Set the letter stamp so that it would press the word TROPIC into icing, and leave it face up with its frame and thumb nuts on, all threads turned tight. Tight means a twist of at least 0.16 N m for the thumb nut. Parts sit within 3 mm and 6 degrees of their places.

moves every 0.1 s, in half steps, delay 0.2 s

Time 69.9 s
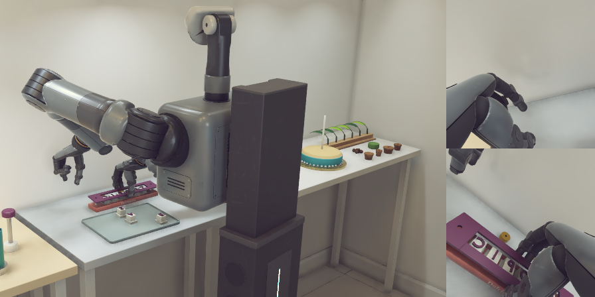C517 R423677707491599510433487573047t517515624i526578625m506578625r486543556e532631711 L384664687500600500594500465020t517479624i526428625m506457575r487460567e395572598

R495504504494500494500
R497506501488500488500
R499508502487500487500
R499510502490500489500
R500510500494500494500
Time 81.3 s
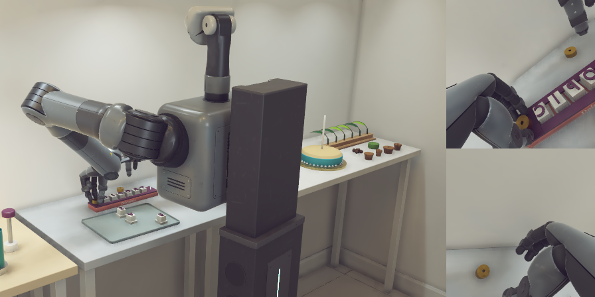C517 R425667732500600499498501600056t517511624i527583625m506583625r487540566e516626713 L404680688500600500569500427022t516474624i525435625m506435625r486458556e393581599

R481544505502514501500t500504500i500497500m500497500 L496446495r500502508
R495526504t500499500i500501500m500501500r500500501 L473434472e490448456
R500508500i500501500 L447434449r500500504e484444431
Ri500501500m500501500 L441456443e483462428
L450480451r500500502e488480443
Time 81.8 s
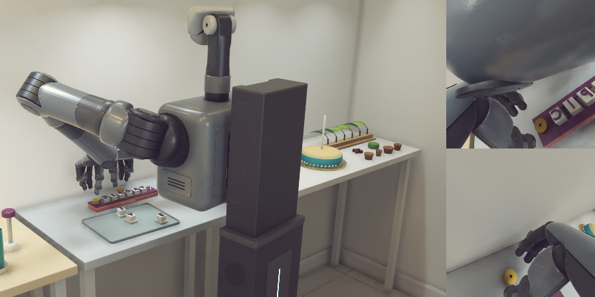C517 R415677732500600500529500596049t517514624i527580625m506579625r487540567e498630704 L400668684500600500569500427039t516481624i526425625m506425625r487460565e392574594

L472496473
hold
hold
hold
R500500500
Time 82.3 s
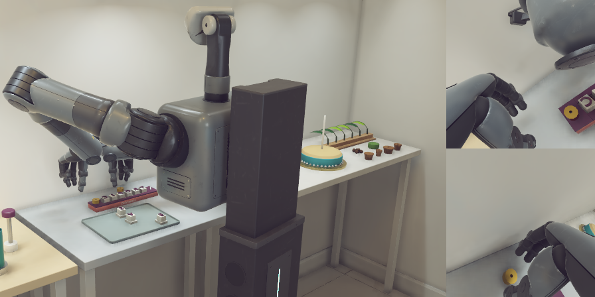C517 R415677732500600500528500596050t517514624i527580625m506580625r487540567e498630704 L392664676500600500569500427040t516482624i526425625m506425625r487460567e390568582

hold
R500504500t500506500i499494500m500494500
R501512498t500511500i499489500m500489500
R502520497t500512500i499488500m500488500
R501524498t500511500i499488500m500488500
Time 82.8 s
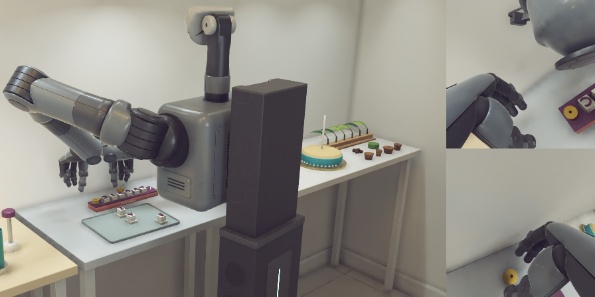C517 R415678732500600500528500596044t517516624i526577625m506577625r487540567e499630704 L392664676500600500569500427040t516482624i526425625m506425625r487460567e390568582

R502524501t500509500i499494500m500494500
R500520500t500504500i499495500m500495500
R501512498t500503500
R501506498t500503499i500497499m500497499r500500499
R500504500t501507498i500496499m500496498r500500497
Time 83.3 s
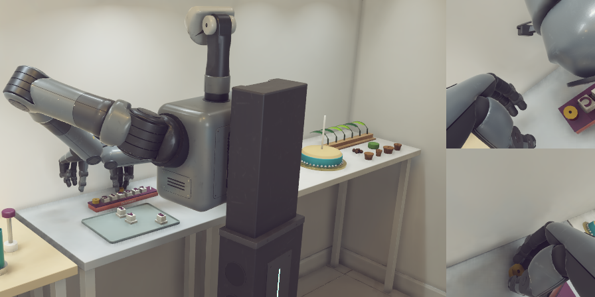C517 R415684732500600500528500596019t517529624i525564625m506565625r487540567e499632703 L392664676500600500569500427040t516482624i526425625m506425625r487460567e390568582

Rt501509497i500495499m500495498
Rt501510497i500496499r500500497
Rt501508498m500497499r500500497
Rt501507498i500497499r500500497
Rt501508498r500500497
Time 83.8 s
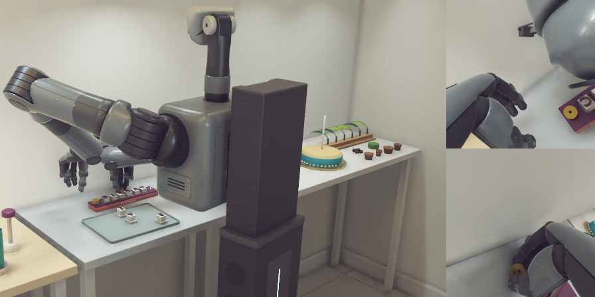C517 R415684732500600500528500596017t517529623i525563625m506563624r487540564e499632703 L392664676500600500569500427040t516482624i526425625m506425625r487460567e390568582

Rt501509498i500496499m500496499r500500497
Rm500496498
Rr500501497
R501490498
R505468496
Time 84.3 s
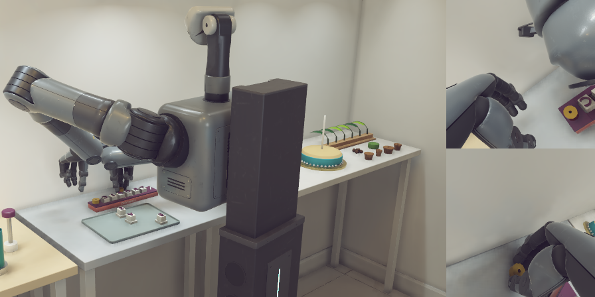C517 R415684732500600500528500596017t517529623i525563625m506563625r487540559e499632703 L392664676500600500569500427040t516482624i526425625m506425625r487460567e390568582

R508440495500494500500t501506498i500497499m500497499r500501499e514482520
R512414500500486500500e523470531
R529420502500466500500
R559458496498438499500t500508498i500496499r500501500
R580490493498420499500t500509498i500495499m500496499
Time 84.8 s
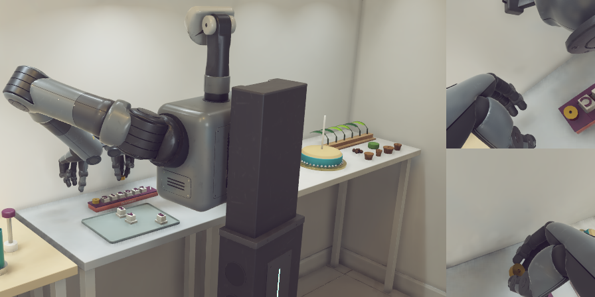C517 R417670731500600500520500598018t517529623i525563625m506563624r487542557e502629707 L391664676500600500569500427040t516482624i526425625m506425625r487460567e390568582

R587500492497416501500
R585506489497416501500e656444518
R578516487500420500500e642430505
R560530490500438500500t501509498
R533542497497466501500 L498500499
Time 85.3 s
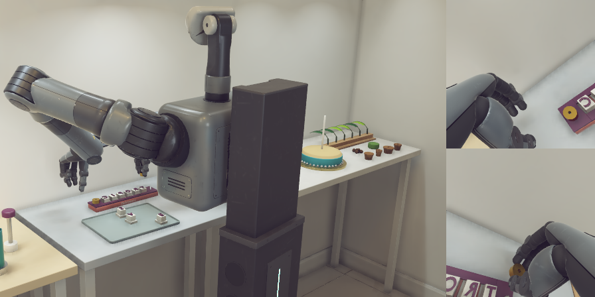C517 R438668729500600501449500586017t517530623i525563625m506563625r486543557e538620716 L392664676500600500569500427040t516482624i526425625m506425625r487460567e390568582

R512540500497488501500
R502522501t501507498
Rt501505499i500497499m500497499
hold
hold
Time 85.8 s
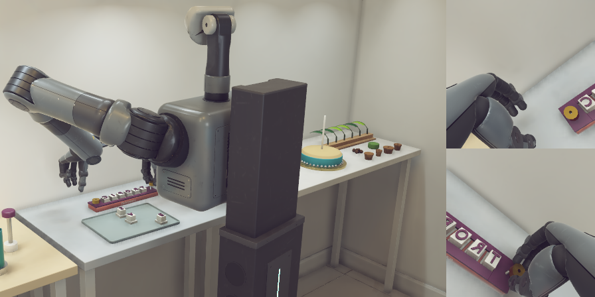C517 R444675728500600500431500572017t517530623i525563625m506563625r486543557e552614714 L391664676500600500569500427040t516482624i526425625m506425625r487460567e390568582

hold
hold
R496498495
R493498493
R492498490
R494502494
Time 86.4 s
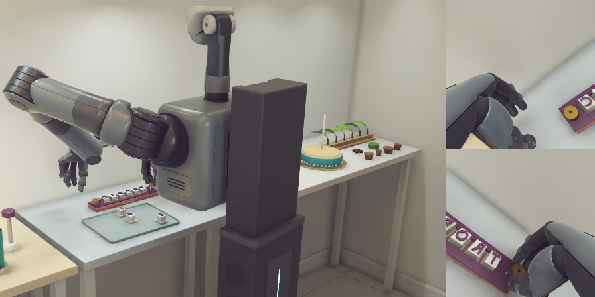C517 R444675728500600500431500572018t517529623i525563625m506563625r486543557e551615714 L391664676500600500569500427040t516482624i526425625m506425625r487460567e390568582

R497506498
R500510500
R500510500
R500506500
R501502498
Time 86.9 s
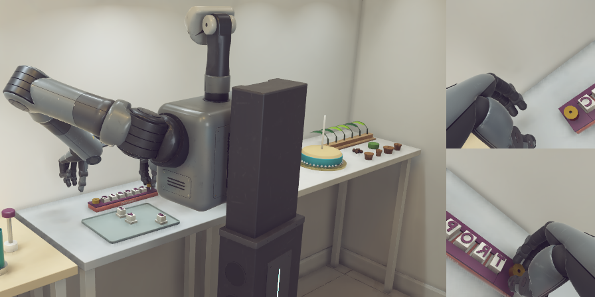C517 R442676727500600500431500572018t517529623i525563625m506563625r486543557e550616714 L391664676500600500569500427040t516482624i526425625m506425625r487460567e390568582

hold
R502500501
R502502501
R500506500
R500508500
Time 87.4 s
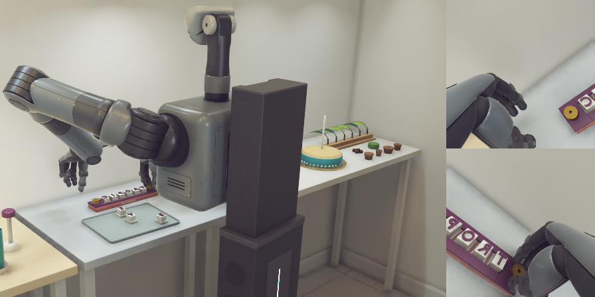C517 R443677727500600500431500572018t517529623i525563625m506563625r486543557e550617714 L391664676500600500569500427040t516482624i526425625m506425625r487460567e390568582

R500508500
R500508500t500508498i500497499
R500508500t500509498i500496499m500497499
Rt500510498m500496499
Rt501510498
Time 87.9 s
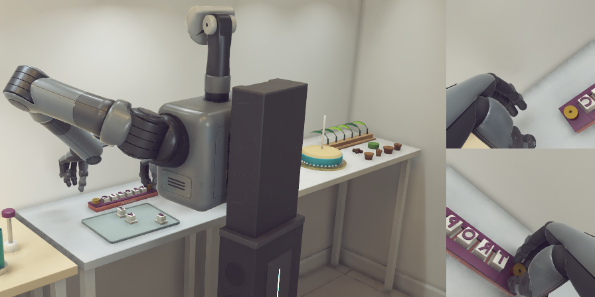C517 R443678727500600500431500572017t517529623i525563624m506563624r486543557e550618714 L392664676500600500569500427040t516482624i526425625m506425625r487460567e390568582

Rt501509498 Li500499500
R500504500t500504499i500498499m500499499 L504500505502488497500t500506500i501494500m500494500
R500502500t500499500i500501500m500501500 L510502511507472493500
Rt500499500m500501500 L517504518508452486500
R500500500t500498500i500502500m500502500 L525504525511434479500e509518543
Rt500498500i500503500m500502500 L530504528510426476500e514516551
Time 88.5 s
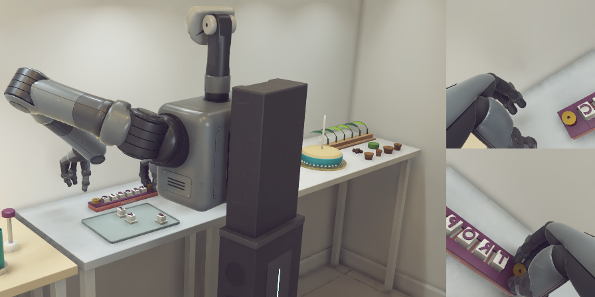C517 R443678727500600500431500573019t516528624i525563624m506564624r486543557e550618714 L393664678504600503579499438049t516486624i527420625m506420625r487460567e389570583

Rt500496500i500504500m500504500 L530506528508424472500e515520552
Rt500491500i501510500m500510500r500498504 L530506528504424470500
R500496500t501486500i501514500m500515500r500499505 L529506529504424467500
R500480500t501489500i501512500r500499505 L530506528500428465500
R499458502500498500500r500499505 L528506527499432464500
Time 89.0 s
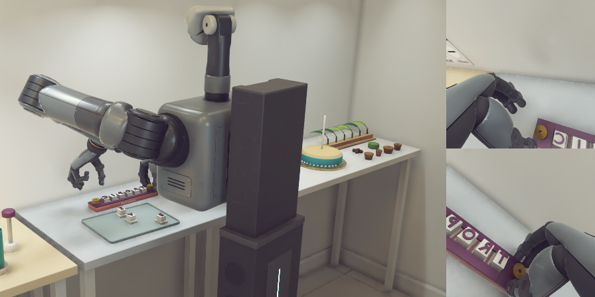C517 R443678727500600500431500572034t516521624i526571624m506571624r487542559e550618714 L402666686521596519597478503051t516487624i527419625m506419625r487460567e393575596

R501450503504476498500t500498500r500499505 L522510521497444467500e514526530
R502450504511448493500 L515516514498462477500e513516524
R501466506513428490500 L509514508498480487500e508512514
R501484506512418484500 Le503506507
R502498508512414481500
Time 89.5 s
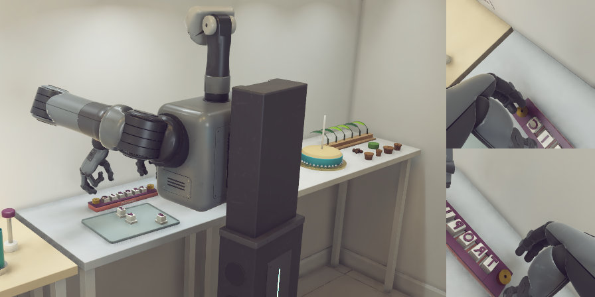C517 R443669727502600504419499558052t517512624i527580624m506581624r487541566e552609716 L408668692533589531576455547051t516487624i527419625m506419625r487460567e396583604

R502500508511414479500
R502500508510414476500
R502500508510414473500
R503500507507414469500
R501500506505416465500
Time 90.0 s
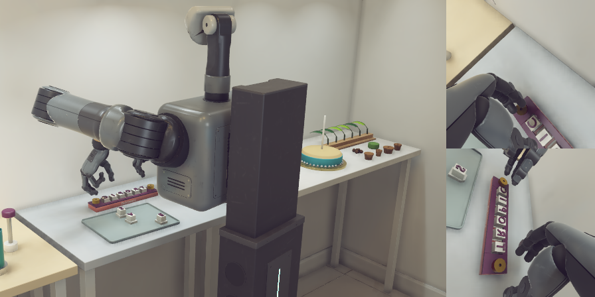C517 R444667730511597523404517476052t517512624i527580624m506581624r487541566e549598719 L408669692534588532573454550051t516487624i527419625m506419625r487460567e397584605

R500500504502418462500
R501502506502420459500
R501508506502434466500
R502514504501454475500
R502512501501474484500
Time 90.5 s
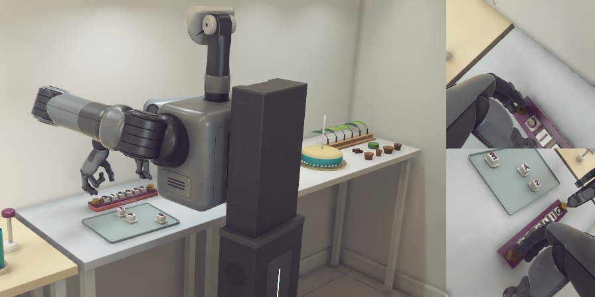C517 R444667732519590538457543421052t517512624i527580624m506581624r487541566e531600722 L408669692534588532574454550051t516487624i527419625m506419625r487460567e397584605

hold
hold
R503500499
R503500499500500500500
R502506501 L502510501
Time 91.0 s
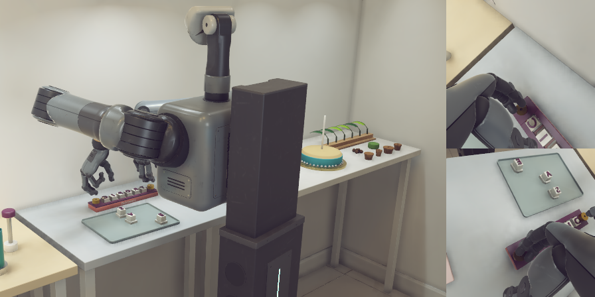C517 R444669733521588542475546415052t517512624i527580624m506581624r487541566e523602721 L408669692534588532574454550051t516487624i527419625m506419625r487460567e397584605

R502516501 L505524503
R502524501 L505532503500498500500
R502526501 L503532502500500500500
R507520497502534501500 L501520494500534500500
R512518496500582500500i500502501e525498501 L506516487500582500500
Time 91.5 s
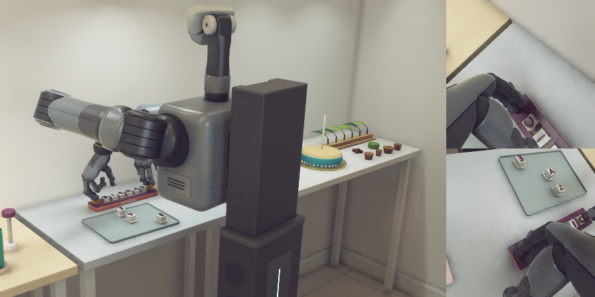C517 R445672733521589541475546415051t517512624i527580624m506580624r487541566e523603721 L409674693534588532573454550051t516487624i527420625m506420624r487460567e397586606

R516516493501610498500i500505501m500504502 L506514483498610499500i500497500
R515514491501618498500i501507501m500505502 L504514482498618499500m500496501e483492471
R513514490499618497500i501508501m500506502 L498514480498618499500i500495500
R510514487499618497500i501509501m500507502 L494512482497618498500i501494500m500494501
R505516484500618496500i501510501m500507502 L489512484496618500500
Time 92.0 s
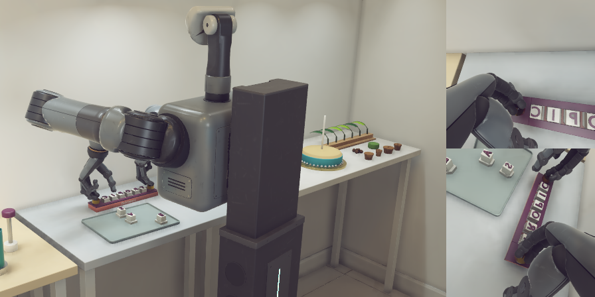C517 R448672729543589513419545461048t517512624i526576624m506578623r487541566e530602721 L410674688546589498587455479048t516487624i526422624m506422624r487460567e394585601

R501516484499618497500m500507502 L483512485498618499500i501493500m500493501e495510492
R496516483499618497500i501511500m500508502 L481512488497618498500i501493501e500514500
R492516486498618496500i501512500 L478512494496618500500i501493501m500492501e504520509
R488518488498618496500m500508502 L476514497496616500500e509524515
R485518491498618496500i501512500m500508502 L477514500496616500500i501493500e515526526
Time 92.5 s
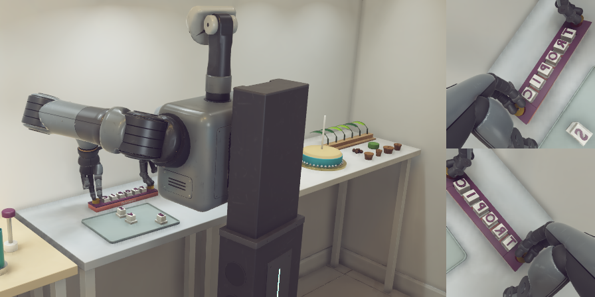C517 R448672723534589471423544545050t517512624i526577625m506579624r487541566e539601721 L407674683523589460531455416050t516487624i527420624m506421624r487460567e392587598

R482518496498618496500i501512500m500509502 L476516504496618500500i501493500m500494501e519532530
R481518500497620498500i501512500e475528499 L479516508497618501500e520530536
R481518505497620498500i501512500e469526500 L481516512496618502500m500495502e528524538
R480518509497616498500i501512500m500509502e464528497 L483516516496616502500i500495501e529518544
R488508509497582498500 L487506513496584502500
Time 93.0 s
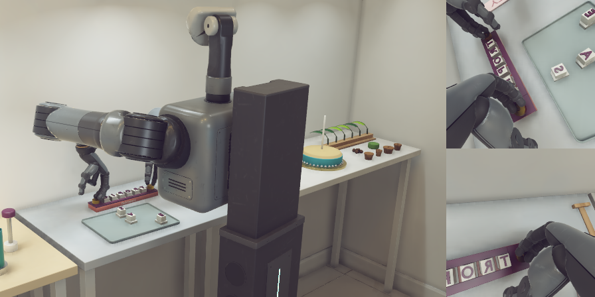C517 R442672720484589458514545588051t517512624i527580625m506580625r487541566e537605720 L400674684471589465433455440053t516488624i527418624m506418624r487460567e396593604

R494496506497536498500 L490494508
R503494502496476500500 L497492498497474501500
R513496498497420501500 L505494489497418501500i500501500
R519500495499390502500i500502499m500503500 L511496486499390502500i500504500m500502499e476482466
R521500496499382502500i499494500m500501500 L513498487500384500500i500505500m500504499e475474464
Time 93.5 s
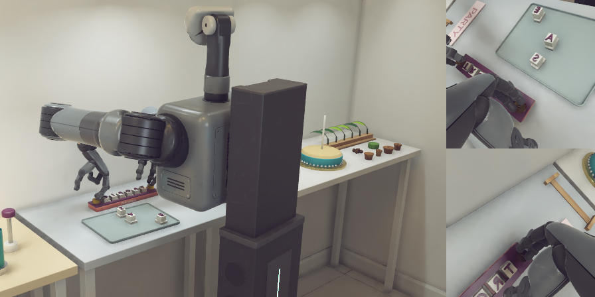C517 R439671722469589465547546576058t517512624i527588625m506585626r487541566e533608720 L398673686460589478416455471057t516488624i527414625m506414626r487460567e399594608

R520500503498384499500i499491500m500500499 L515500491501384498500m500504499e477472465
R517500506500384500500i499491500m500499499 L518500494501384498500m500503499e482470468
R515500509499384502500m500497499 L518500497500384500500
R515500514499382502500m500496499 L521500501500382500500
R511500516500382500500 L519500507503382499500
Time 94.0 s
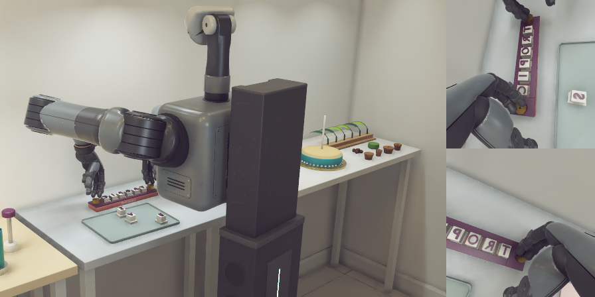C517 R446671722520588458449546572055t517512624i527582625m506585625r487541566e540602720 L404672683505588453494454412052t516488624i527419625m506418625r487460567e393588600

R508500517500384500500m500498500 L517500510503382499500e501478498
R503500518500384500500 L513500513501384498500e507480511
R500500519500382500500m500499500 L511500516500384500500
R494500517500384500500 L507500519500384500500
R490500517500384500500e457504502 L503502518501382498500e515504528
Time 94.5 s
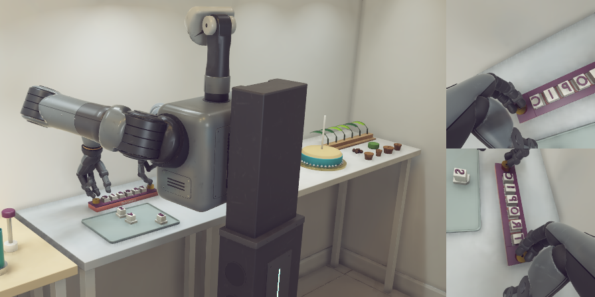C517 R449671727546588494411546497052t517512624i527581624m506582625r487541566e536601721 L409672685541589479571454446052t516488624i527419625m506419624r487460567e393582598

R486500515500384500500e457500502 L500502519501382498500e518502532
R485500512500384500500 L496500518500384500500e521508534
R490500505500418500500 L495498511500418500500e516504524
R496496502500464500500 L498496503500466500500e507500511
L499496502
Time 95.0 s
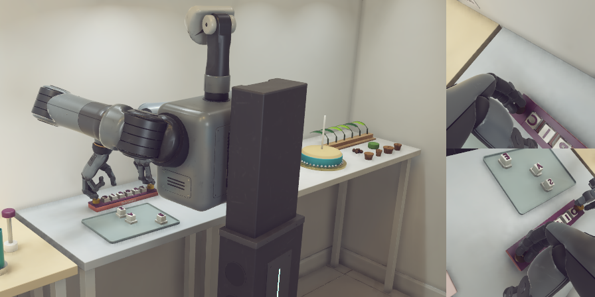C517 R446671732527589538462546420052t517512624i527581624m506581624r487541566e525602721 L410672692538588527580454538052t516488624i527419625m506419624r487460567e397583605

hold
hold
hold
R499504502 L500504500
R500508504 L502510501
R501518503 L502518501
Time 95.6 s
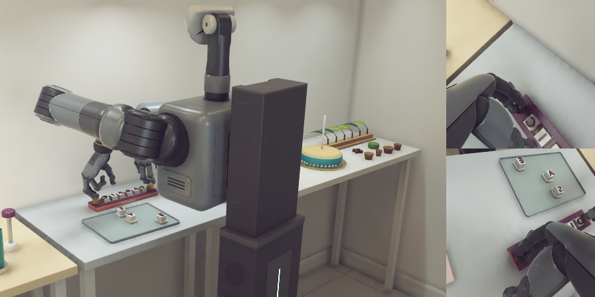C517 R445670733520589542475546415052t517512624i527581624m506581624r487541566e523602721 L409672693534588532573454550052t516488624i527419625m506419624r487460567e398583607

R500524500500508500500 L500524500500508500500
R508518495500550500500 L501518494500548500500
R515516495501594498500i500503501m500503501 L506516487498592499500i500498500e484498476
R516516493501612498500i500505501 L505516484498612499500e481494470
R515516491501618498500i501507501m500505502 L503514483498618499500i500495500m500496501e480500467
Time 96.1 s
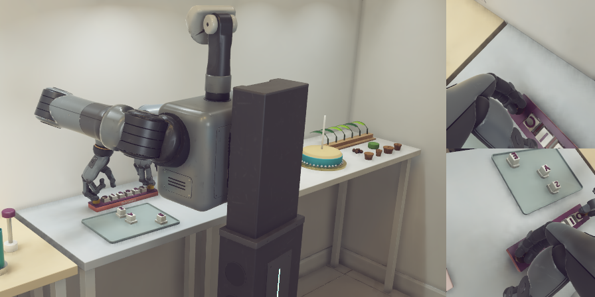C517 R446672732526589538462546420048t517512624i526577624m506578623r487541566e524603721 L409674692537589527580454538050t516488624i526422625m506421624r487460567e398585606

R512516488499618497500i501508501m500506502 L497514482498618499500e483506473
R507516485499618497500i501509501m500507502 L492514483497618498500i501494500m500495502e488510478
R503516483499618497500i501510501 L488514485497618498500i501493501m500494502e492512486
R499516483499618497500i501511500m500508502 L485514486497618498500e495518492
R495516485498618496500i501511500m500508502 L482512491497618498500i501492501m500492502e500522500
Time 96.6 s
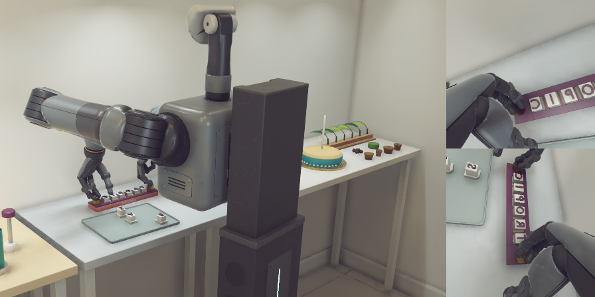C517 R449672727545589495411545495048t517512624i526576624m506578624r487541566e535602721 L409674686541589480573455448049t516487624i526422624m506422624r487460567e393584599

R490516487498620496500i501512500m500509502 L480514495497618498500m500492501e504528512
R486516489498618496500i501512500 L478516498498618499500i501492500m500492501e508528517
R484516492498618496500i501512500m500509502 L477516503497618501500i501492500m500492501e514532523
R482518496497618498500i501512500m500509502 L477516507494618501500i501491500m500491501e522530532
R480518502497618498500i501512500m500509502 L479516511496618500500e527526540
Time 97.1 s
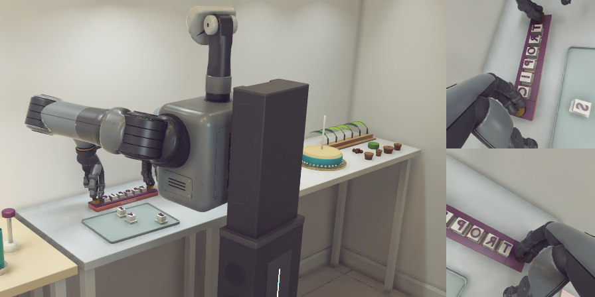C517 R446672722515589458454545577050t517512624i526579624m506579624r487541566e540603720 L404674683500589455487455412050t516487624i526421624m506421625r487460567e394589600

R480518506497618498500 L482516515496616500500m500492501
R482516510497610498500m500509502 L485514517496608502500m500492501
R488504509498570499500 L490504513496570502500i501493501
R497494505498518499500i501511500 L496492507497518501500
R506494501497456501500 L501492498499456502500e488484488
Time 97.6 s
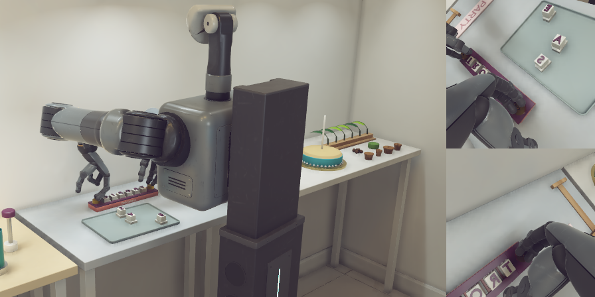C517 R439672722469589466545545577052t517512624i527581625m506581625r487541566e533609720 L399674686460589478416455469052t516487624i527418624m506419625r487460567e400595609

R515498495497408501500i500503500e532472506 L507496488499408502500i500499500m500498500e482480472
R521500496497388501500i500501500m500502500 L510498483500388500500i500505500m500502500e474476465
R520500498497382501500i500497500m500500499 L513500487500384500500i499506499m500505499
R520502503500382500500i499492500m500498499 L515500491501382498500m500506499
R516502508500384500500i499492500m500496499 L518500497501382498500i500503500
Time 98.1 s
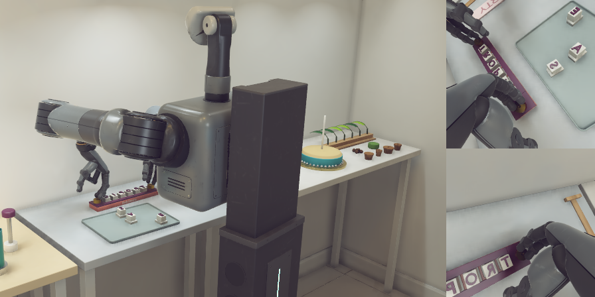C517 R442671721488589455508546589060t517512624i528590625m506587626r487541566e537605720 L400672684474588461439454436058t516488624i527413625m506413625r487460567e397591605

R516500512499384502500m500495499 L519500500501384498500e490472482
R513498513499382502500i500497500 L520500503500384500500e496468488
R510498518500384500500 L517500506500382500500e499476494
R506500518500384500500m500499500 L517500510503382499500e502482501
R501502517500382500500 L512500515503382499500e507486511
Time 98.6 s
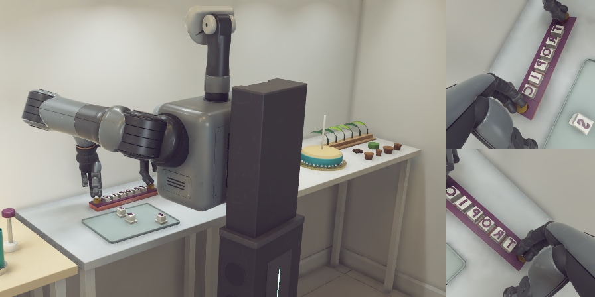C517 R448671723531588465430546555054t517512624i527582625m506583625r487541566e539601720 L405672683518588457519454413052t516488624i527419625m506418624r487460567e393584598

R498502518500382500500 L511500516501382498500e512490519
R493500519500382500500 L507500519501382498500e515496526
R491500518500384500500 L502502520500384500500e520500533
R487500513500384500500 L497500520500384500500
R485502509500390500500 L497502517500392500500
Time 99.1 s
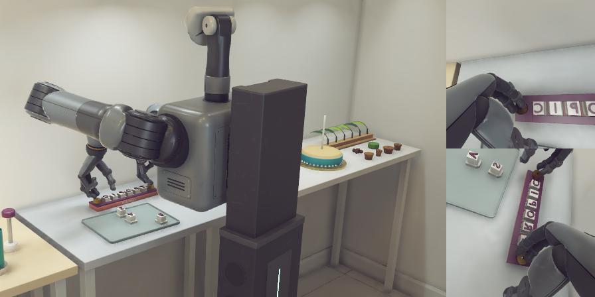C517 R448671730543589517424546454052t517512624i527581625m506581624r487541566e531602721 L410672688547588502588454487052t516488624i527419625m506419624r487460567e395581601

R490514505500432500500 L496514510500432500500
R497524501500484500500 L499526502500484500500
R509520496501544498500 L502520492500544500500e494502491
R515518495501592498500i500503500 L507516488498592499500i500498500e484496476
R518516494501616498500m500504501 L505514484498616499500e480498471
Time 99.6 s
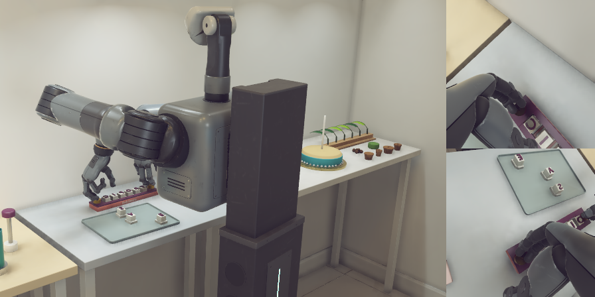C517 R445672733521589541473545415050t517512624i526579624m506579624r487541566e523604721 L409674693533589532575455548051t516488624i527421625m506420624r487460567e399583608

R518516490501620498500i501507501 L503514480498620499500i500496500m500497501e479504469
R516516486499620497500i501507501m500505502 L499514478497620498500m500496501e484506473
R513516482498618496500i501508501 L496514479497618498500i500495500e488506478
R508516479498618496500m500504502 L491514480497618498500i500496501m500495501
R504518479499620494500i501508500m500504502 L485514482497620498500i500496501
